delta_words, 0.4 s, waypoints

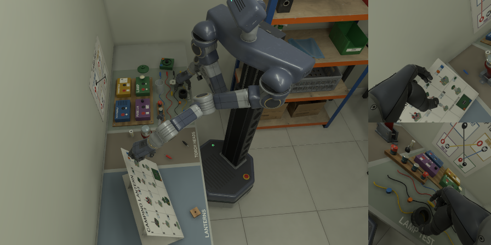R -9 1308 1228, -1 100 0, -98 0 -20, 48, tips 15 4 124, 15 89 126, 6 44 74, -10 40 66, -22 39 59. L -178 1081 613, 0 100 0, 100 0 3, 50, tips 15 -14 124, 24 -79 125, 6 -80 126, -10 -40 66, -21 -39 59. Base. Camera 1379, 0 81 59, 100 0 0

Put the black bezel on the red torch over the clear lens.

R right 9 down 11 away 8 cw 1t500500500i500500500m500500500r500500500l500500500 L right 0 close 1t500500500i500500500m500500500r500500500l500500500 B500500500
